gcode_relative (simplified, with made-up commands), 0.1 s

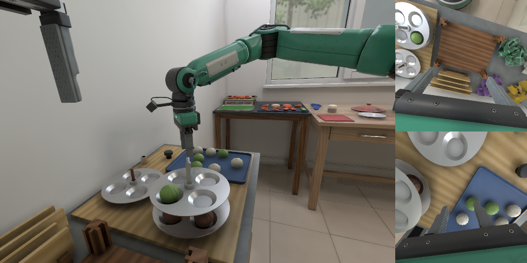R 637 -200 935, -1 0 -100, 56 -83 0, 52. L 638 205 1151, 0 0 -100, 0 100 0, 110. Base. Camera 449 302 1164, 27 -91 -31, -96 -27 -5

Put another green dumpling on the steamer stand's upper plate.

T1 G91 G1 X-3.0 Y-11.7 Z-10.4
T2 G91 G1 X-0.2 Y-0.6 Z0.2
